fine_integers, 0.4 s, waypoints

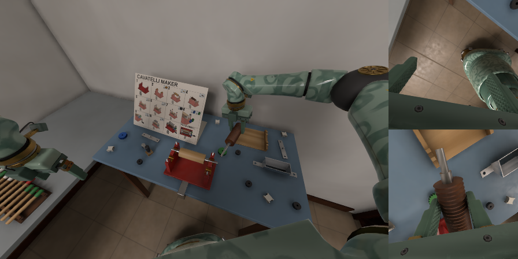R 495 -282 148, -19 -20 -96, -69 -67 28, 41. L 382 351 193, 0 -1 -100, -19 -98 1, 110. Base. Camera 146 -15 586, 66 -13 -74, -19 -98 0
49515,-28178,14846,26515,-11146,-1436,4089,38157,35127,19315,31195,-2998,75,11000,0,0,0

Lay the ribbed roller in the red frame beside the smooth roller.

46851,-19945,16038,27031,-2562,-402,3078,38130,35156,19311,31186,-2996,83,11000,5,-3,3
